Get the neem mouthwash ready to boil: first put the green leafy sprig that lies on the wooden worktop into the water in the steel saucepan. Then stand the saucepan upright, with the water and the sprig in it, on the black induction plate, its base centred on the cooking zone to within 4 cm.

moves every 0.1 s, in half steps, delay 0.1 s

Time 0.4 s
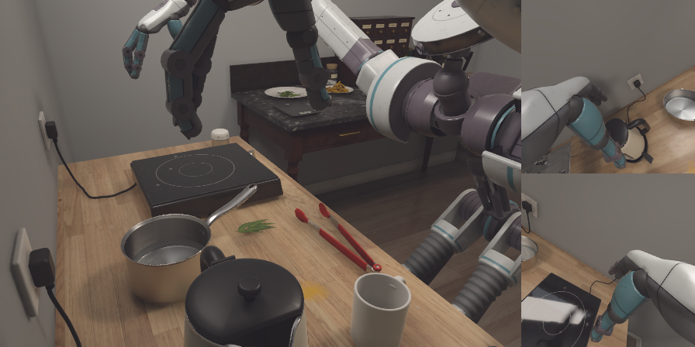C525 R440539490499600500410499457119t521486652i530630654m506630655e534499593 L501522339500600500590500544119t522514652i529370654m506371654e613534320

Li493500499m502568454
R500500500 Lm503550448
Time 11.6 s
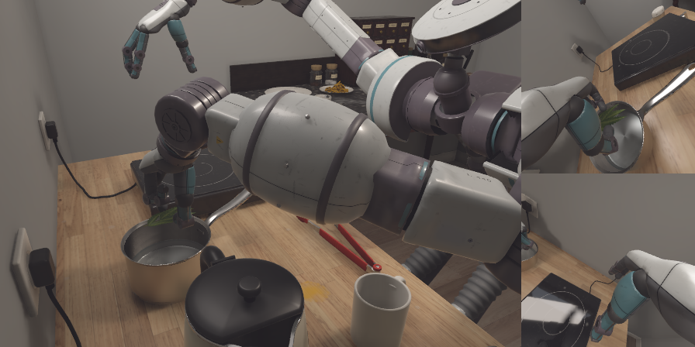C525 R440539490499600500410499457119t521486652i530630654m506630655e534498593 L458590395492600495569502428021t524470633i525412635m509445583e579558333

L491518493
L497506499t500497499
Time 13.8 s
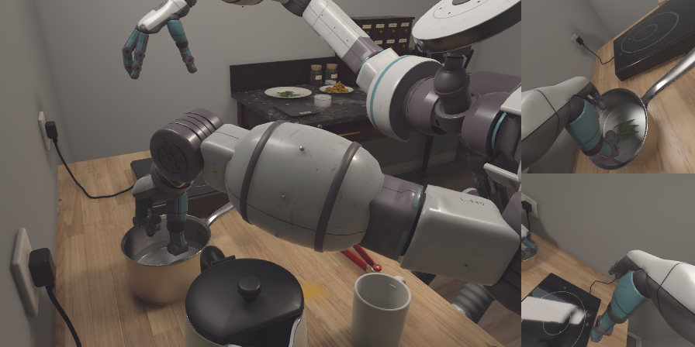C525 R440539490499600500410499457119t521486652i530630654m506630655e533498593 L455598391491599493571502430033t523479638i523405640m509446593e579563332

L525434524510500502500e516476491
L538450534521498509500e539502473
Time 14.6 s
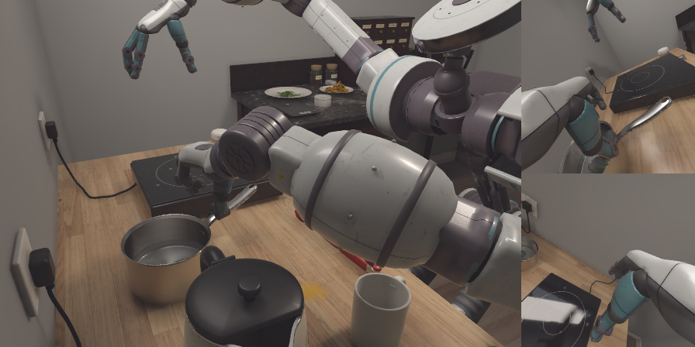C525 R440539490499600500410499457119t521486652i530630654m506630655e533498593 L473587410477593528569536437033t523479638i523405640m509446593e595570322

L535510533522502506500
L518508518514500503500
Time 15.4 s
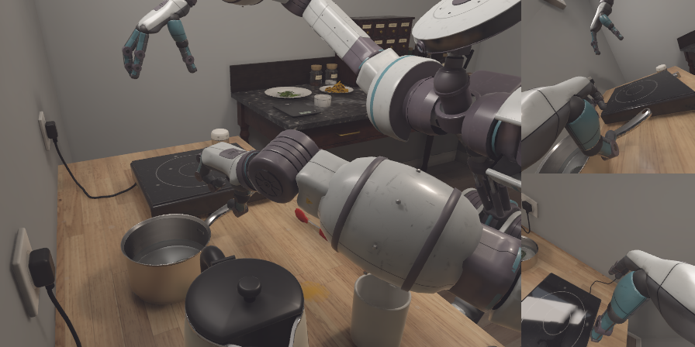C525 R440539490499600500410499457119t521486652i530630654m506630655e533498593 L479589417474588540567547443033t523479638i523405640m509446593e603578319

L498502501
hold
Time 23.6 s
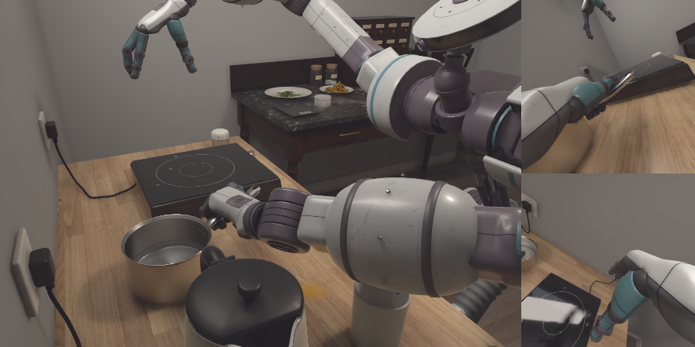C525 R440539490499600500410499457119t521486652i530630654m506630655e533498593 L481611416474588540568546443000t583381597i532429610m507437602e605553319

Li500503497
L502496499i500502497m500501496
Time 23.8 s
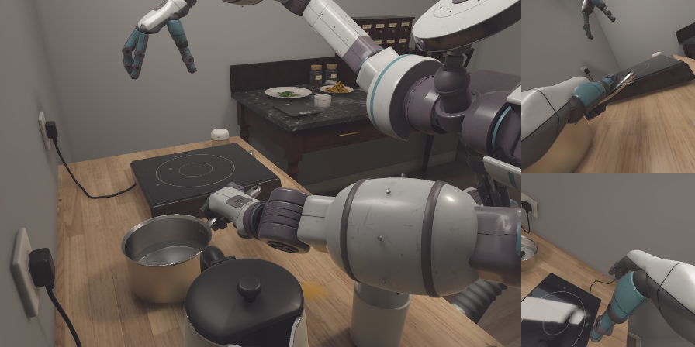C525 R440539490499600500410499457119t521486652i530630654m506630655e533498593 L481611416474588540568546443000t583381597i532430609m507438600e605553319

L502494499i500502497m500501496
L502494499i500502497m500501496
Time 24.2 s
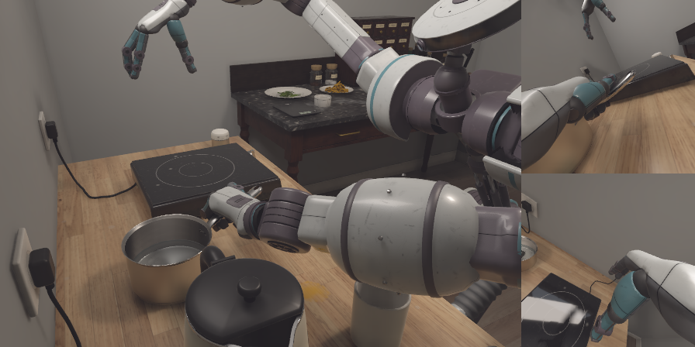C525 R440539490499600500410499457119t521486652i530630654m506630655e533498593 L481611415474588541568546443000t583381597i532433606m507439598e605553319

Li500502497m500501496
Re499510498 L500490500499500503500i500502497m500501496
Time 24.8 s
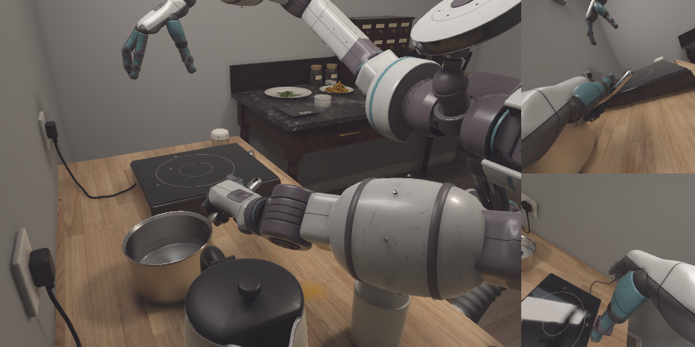C525 R440539490499600500410499457119t521486652i530630654m506630655e533499593 L481605416470585544566551445000t581379595i532437604m507443595e607555318

L500398520501498517500i500502497m500500495e509450505
L497398540497500514500
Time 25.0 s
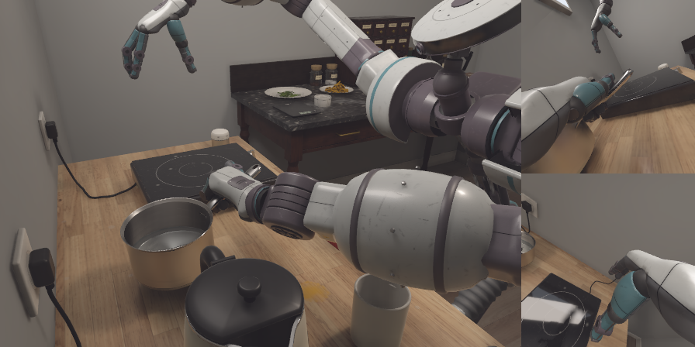C525 R440539490499600500410499457119t521486652i530630654m506630655e533499593 L480597417466582546564556448000t580379595i532438603m507445594e608555317

L497422571496502510500m500500496
L496452595495504509500i500501497m500500496
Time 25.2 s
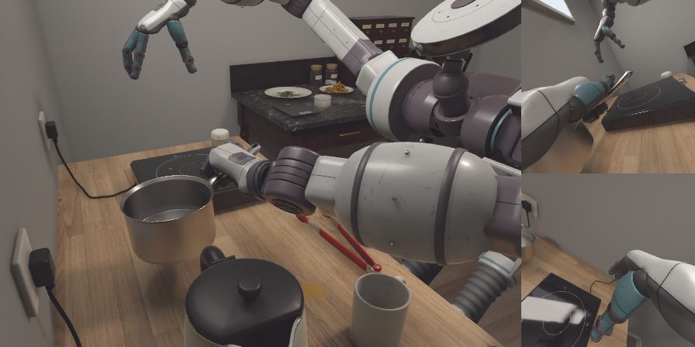C525 R440539490499600500410500457119t521486652i530630654m506630655e533499593 L480587422464581547563558448000t580379595i532440601m507446592e608549318

L494476606496504506500
L495490608495504504500
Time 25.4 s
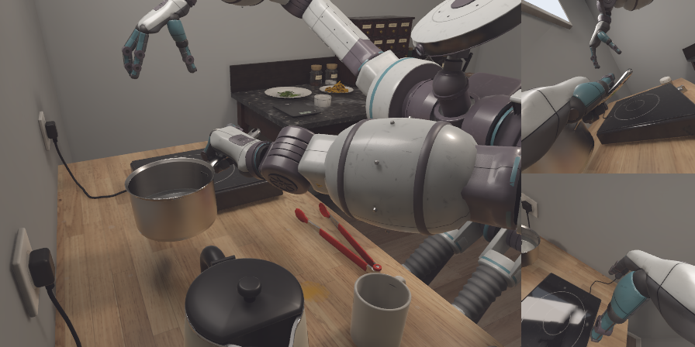C525 R440539490499600500410499457119t521486652i530630654m506630655e533499593 L479583433464580548561559448000t580379595i532440601m507447592e603542322

L496494610493504505500i500501498m500499496
L498494609494504507500
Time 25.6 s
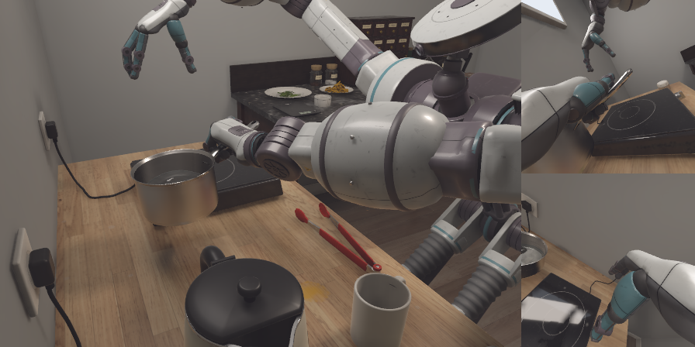C525 R440540490499600500410500457119t521486652i530630654m506630655e533499593 L478583445465580549561559447000t580379595i532441600m507447591e596536327

L498494609494504507500
L498494609493504505500m500499497e435414590
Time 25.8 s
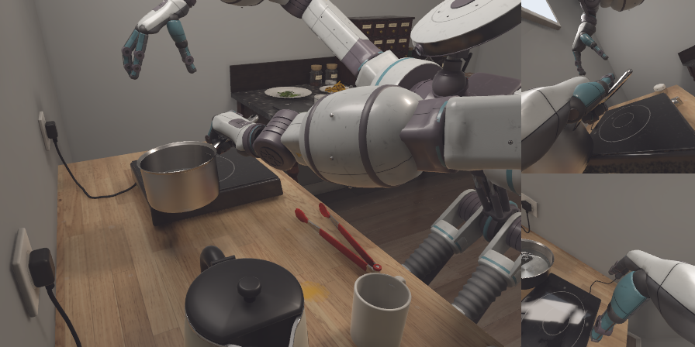C525 R440539490499600500410500457119t521486652i530630654m506630655e533499593 L478583457465580550560560446000t580379595i532442600m507448590e589528334

L496494610492504506500i500500499m500499497e438418595
L495494608492504506500e439424603
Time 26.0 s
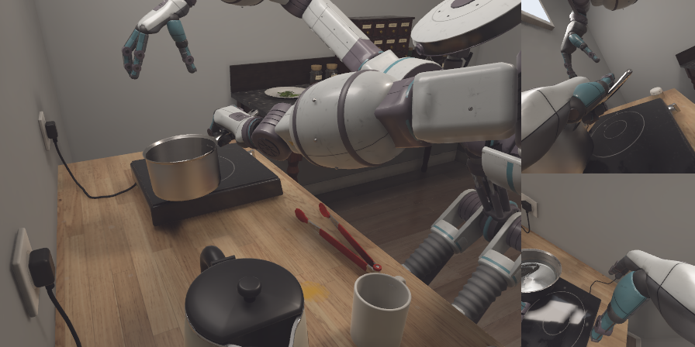C525 R440539490499600500410499457119t521486652i530630654m506630655e533499593 L477583472466580550559559445000t580379595i532442600m507449590e578519347

L495494608493504505500
L497496603493504505500
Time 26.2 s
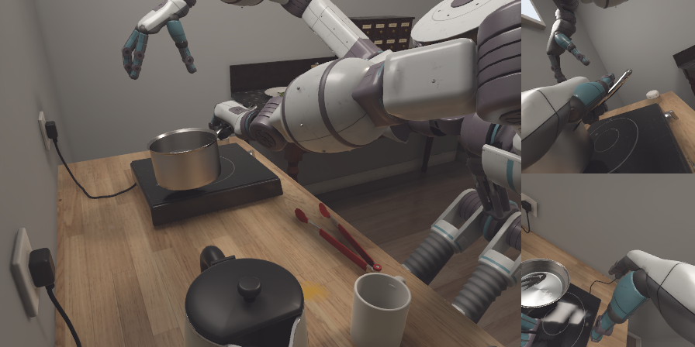C525 R440540490499600500410500457119t521486652i530630654m506630655e533499593 L477583481467580550558559444000t580379595i532442600m507449590e575516351

L498500594i500500499
L498506579494502507500
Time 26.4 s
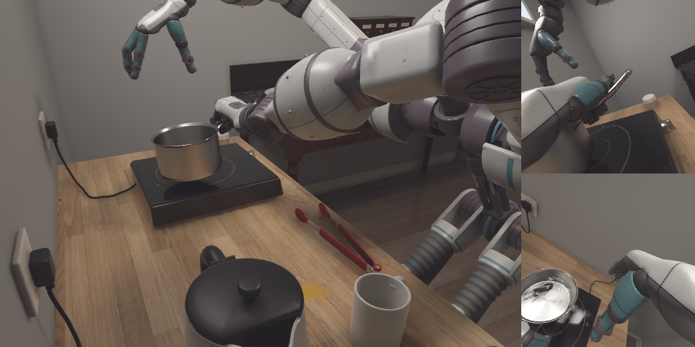C525 R440540490499600500410500457119t521486652i530630654m506630655e533499593 L476583492468580551557559443000t580379595i532442600m507449590e569512361

L500512563
L499516544
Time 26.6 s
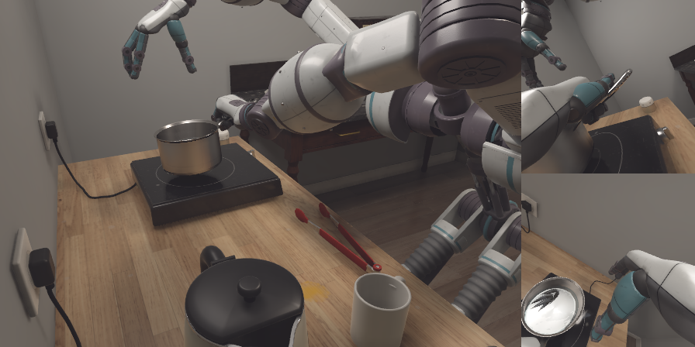C525 R440539490499600500410499457119t521486652i530630654m506630655e533499593 L476585500468580551557559443000t580379595i532442600m507449590e564509369

L499514529
L501508517
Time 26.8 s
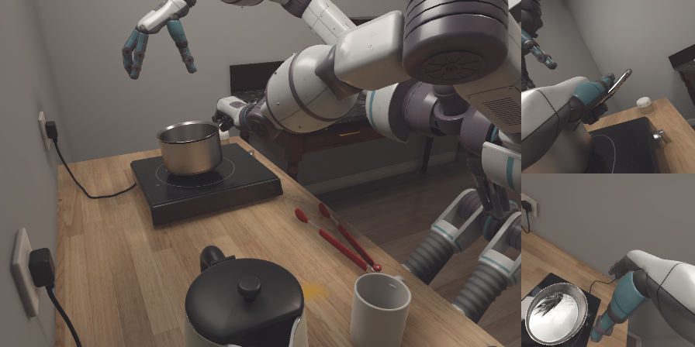C525 R440540490499600500410499457119t521486652i530630654m506630655e533499593 L476587505468580551557559443000t580379595i532442600m507449590e561508375

L503500507
L503494501492500508500
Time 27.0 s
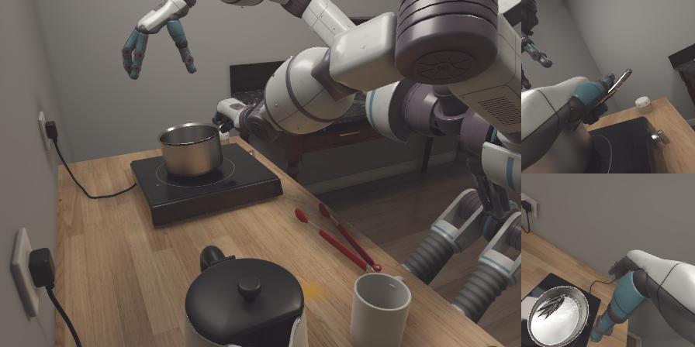C525 R440540490499600500410499457119t521486652i530630654m506630655e533499593 L476589506468580551557559443000t580379595i532442600m507449590e560508377

L504492498490500508500
L504494498490500506500
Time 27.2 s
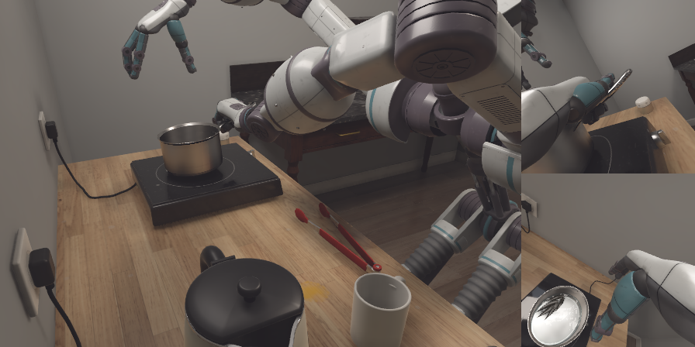C525 R440539490499600500410499457119t521486652i530630654m506630655e533499593 L476588506467580551556560443000t580379595i532443600m507449590e559508378

L502494499
L502494499492500506500
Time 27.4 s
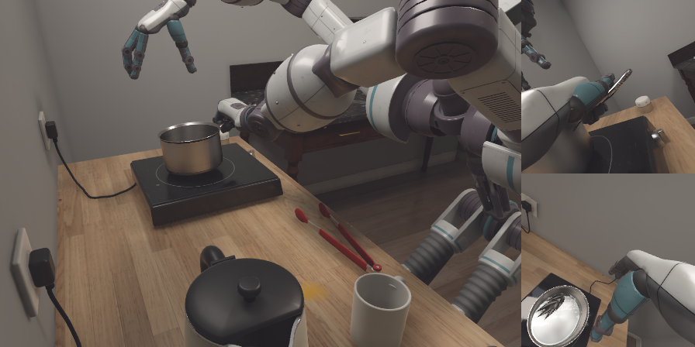C525 R440539490499600500410499457119t521486652i530630654m506630655e533499593 L476588506467580550556559442000t580379595i532443600m507449590e560507378

hold
hold
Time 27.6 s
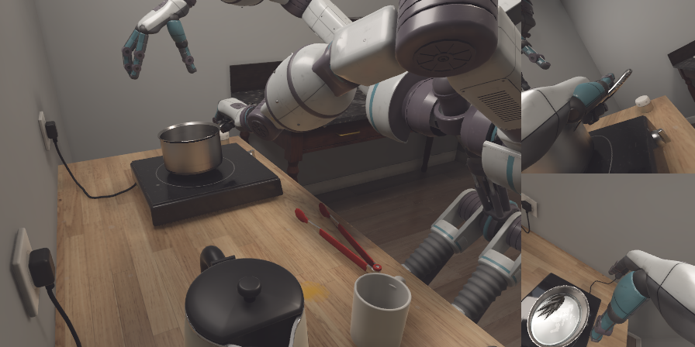C525 R440540490499600500410499457119t521486652i530630654m506630655e533499593 L476588506466580549555559441000t580379595i532443600m507449590e560506379

L502496499m500499497
L504500500
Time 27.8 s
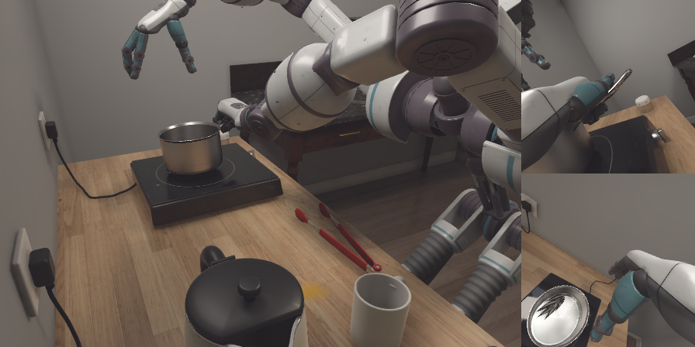C525 R440539490499600500410499457119t521486652i530630654m506630655e533499593 L476588506466580549555559441000t580379595i532443600m507449590e560506379

L505504502
L505504502e496508500
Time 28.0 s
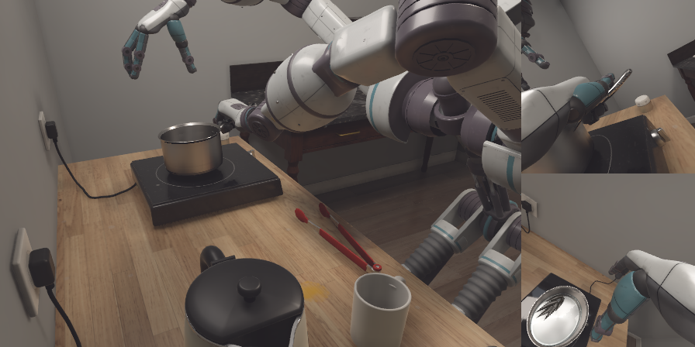C525 R440539490499600500410499457119t521486652i530630654m506630655e533499593 L476589506466580549555559441000t580379595i532443600m508449590e560506379

L505504502e497508497
L504506498e498496512
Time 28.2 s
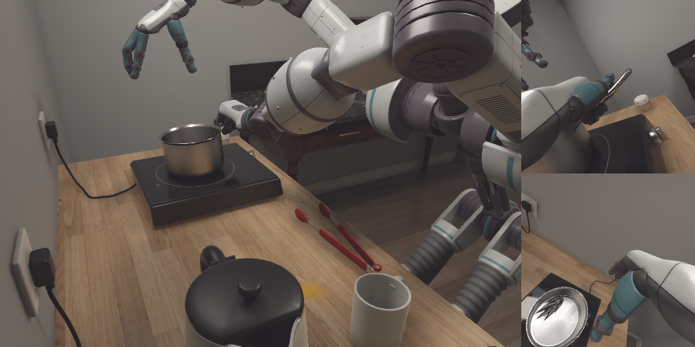C525 R440539490499600500410499457119t521486652i530630654m506630655e533499593 L476590507466580549556559442000t580379595i532443600m508450590e559508378

L504504500e501484519
L504504500m500498496e501484519
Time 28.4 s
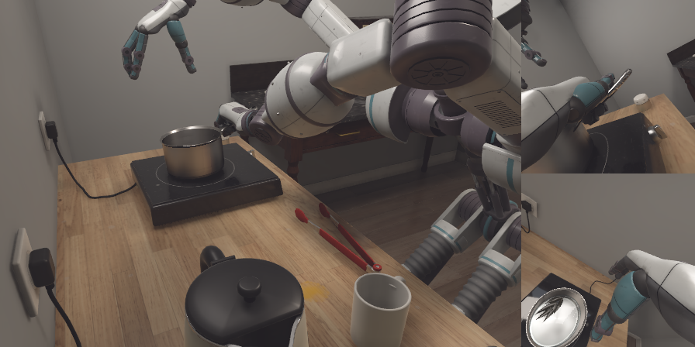C525 R440540490499600500410500457119t521486652i530630654m506630655e533499593 L476592507466580549556559442000t580378595i532443600m508450590e558510377

L504504500e500486520
L502506499e499488518
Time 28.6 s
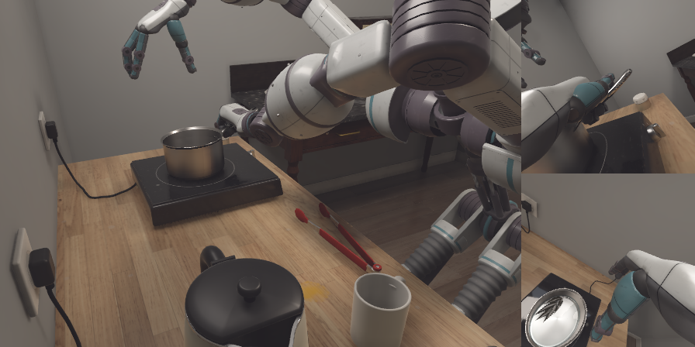C525 R440539490499600500410499457119t521486652i530630654m506630655e533499593 L477592507466580549555559441000t580379595i532443600m508450590e558511377

L502506499e499488518
L502508499e500488515
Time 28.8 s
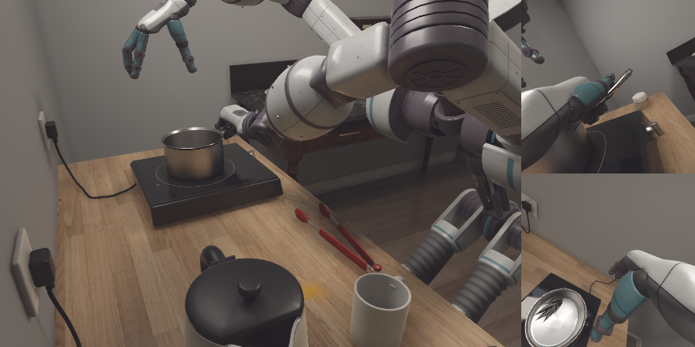C525 R440539490499600500410499457119t521486652i530630654m506630655e533499593 L477594507466580549555559441000t580379596i532443600m508449590e558511378

L502508499e498492516
L502494499493500505500
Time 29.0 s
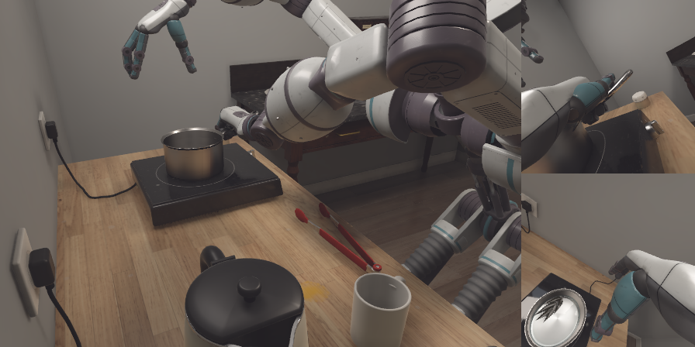C525 R440539490499600500410499457119t521486652i530630654m506630655e533499593 L477594507465580549555559441000t580379596i532443600m508449589e557511378

Li500500499
hold
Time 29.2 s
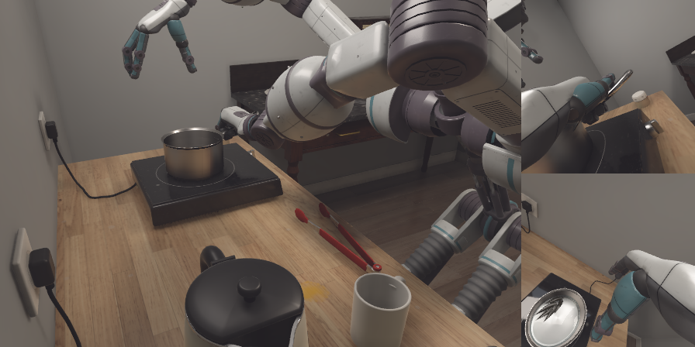C525 R440539490499600500410499457119t521486652i530630654m506630655e533499593 L477594507465580548554559441000t580379596i532443600m508449589e557511378

L501494497496500502500
hold
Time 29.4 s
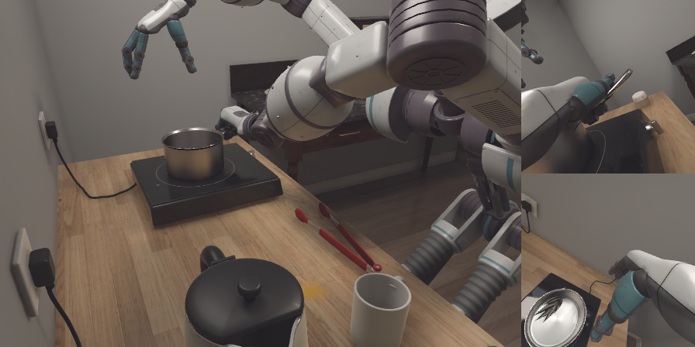C525 R440540490499600500410499457119t521486652i530630654m506630655e533499593 L477594507465580548555559441000t580379596i532443600m508449589e557511378

hold
L500500500
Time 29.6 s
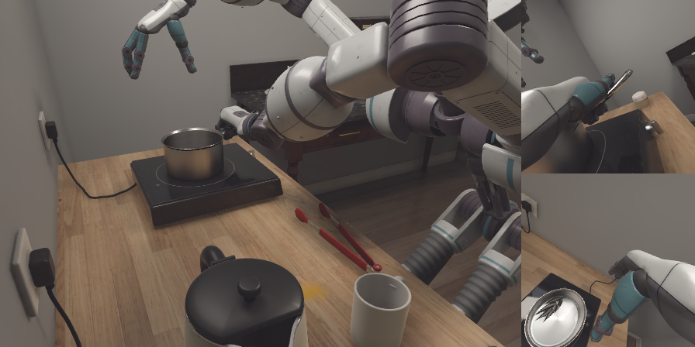C525 R440539490499600500410499457119t521486652i530630654m506630655e533499593 L477594507466580548555559441000t580379596i532443600m508449589e557511378

L501510502502500499500m500499498
Li500496504m499498505
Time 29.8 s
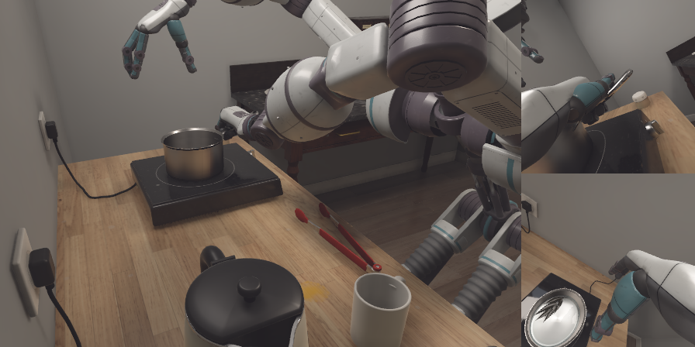C525 R440539490499600500410499457119t521486652i530630654m506630655e533499593 L477594507465580549555559441000t580379596i532443600m508449589e557511378

Li500487513m499483526
Li501479518m499471535
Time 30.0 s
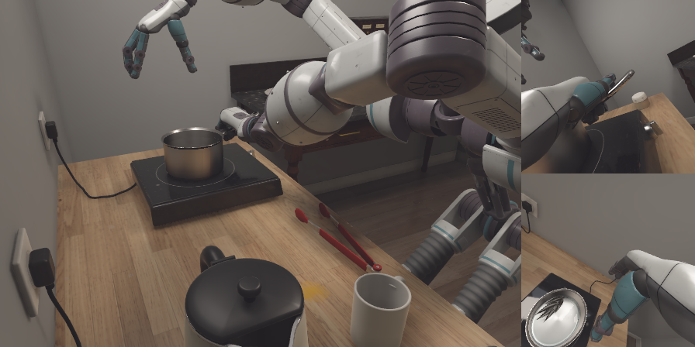C525 R440539490499600500410499457119t521486652i530630654m506630655e533499593 L477594507466580550556560443000t582380597i532439604m508447596e557513377

Lt502502502m499471528
Lt502502502i500490507m500482514
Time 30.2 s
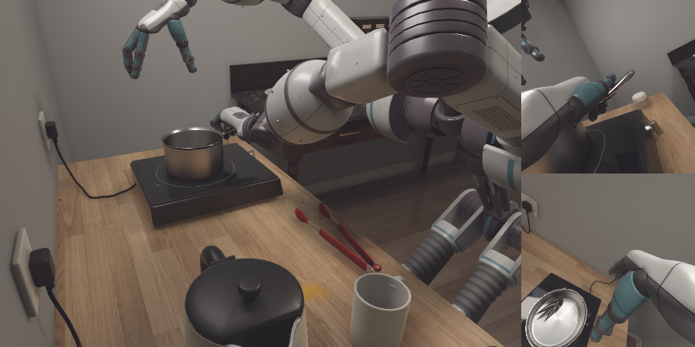C525 R440539490499600500410499457119t521486652i530630654m506630655e533499593 L477594507466580550556560442000t582381597i532428614m507430617e557513377

Lt502502502i500493503m501491505
Li500496502
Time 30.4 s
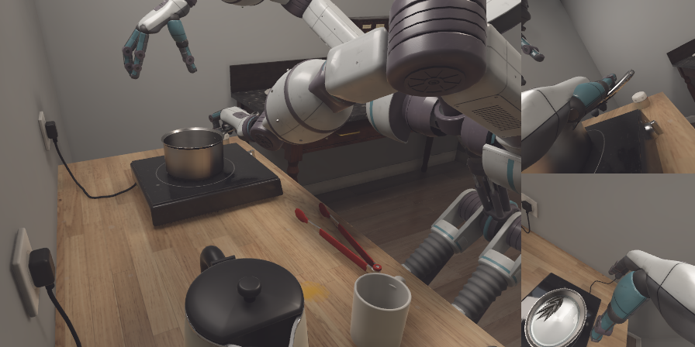C525 R440539490499600500410499457119t521486652i530630654m506630655e533499593 L477594507466580550556560442000t583381598i532422618m507419625e557513377

L500504500t501502502i500494503m500494503
L501494502i501487507m500485508
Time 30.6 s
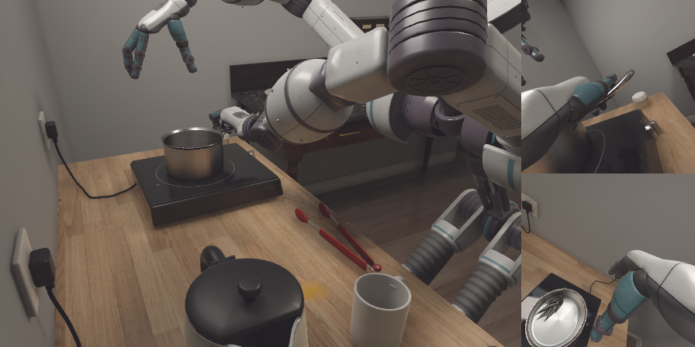C525 R440539490499600500410499457119t521486652i530630654m506630655e533499593 L477594507466580549555560442000t583382598i532418620m507415626e557513377

L501478502i501484510m500482511
L501458502i501485508m500483509
